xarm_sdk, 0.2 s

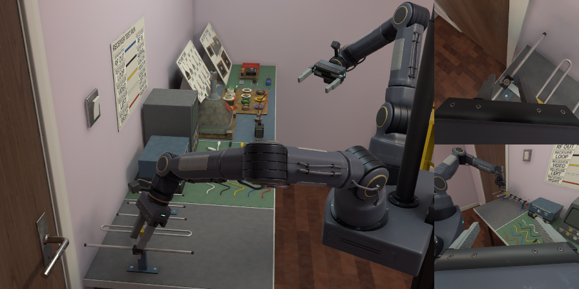R 384 -280 358, 24 93 -28, 97 -23 7, 110. L 542 540 129, 23 45 -86, 86 -50 -3, 44. Base. Camera -204 1353 958, 47 -76 -45, -85 -52 1
right.set_servo_cartesian([384.1, -280.0, 358.3, 165.8, -73.0, 90.3])
right.set_gripper_position(850)
left.set_servo_cartesian([542.2, 540.2, 129.1, -177.7, -30.5, 58.6])
left.set_gripper_position(343)
base.move(0.0, 0.0, 0.0)

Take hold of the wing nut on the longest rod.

right.set_servo_cartesian([384.2, -279.9, 358.3, 165.9, -73.0, 90.2])
left.set_servo_cartesian([542.4, 540.3, 129.9, -177.2, -22.4, 53.4])
